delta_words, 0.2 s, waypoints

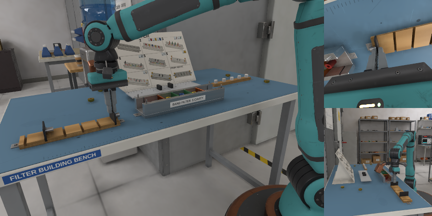R -172 243 647, 0 100 0, -88 0 -48, 4. Camera 295, -1 36 93, 100 4 0

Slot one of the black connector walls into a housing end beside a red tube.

R up 1 tipaway 0 close 4
